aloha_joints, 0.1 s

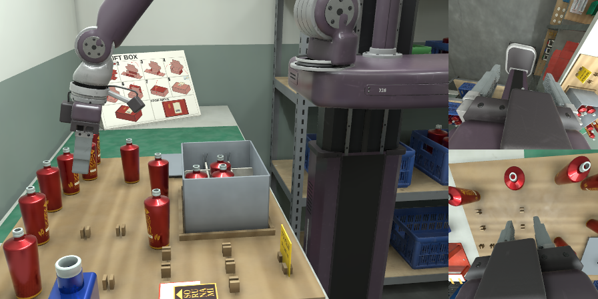R joints 82 31 49 59 1 29 0, 129 -681 989, 3 -21 -98, -99 -14 0, 43. L joints -31 36 -12 130 0 26 31, 350 12 1072, 0 0 -100, 0 -100 0, 94. Torso joints 841. Base. Camera 912 -492 1277, -94 11 -33, 11 99 0
[-0.542, 0.624, -0.209, 2.275, -0.001, 0.449, 0.543, 1.00, 1.435, 0.549, 0.853, 1.028, 0.009, 0.500, -0.007, 0.45, 0.841, 0.000, 0.000, 0.000]

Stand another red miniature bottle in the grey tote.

[-0.542, 0.625, -0.209, 2.275, -0.002, 0.451, 0.544, 1.00, 1.430, 0.745, 0.713, 0.847, 0.012, 0.600, -0.012, 0.45, 0.841, 0.000, 0.000, 0.000]
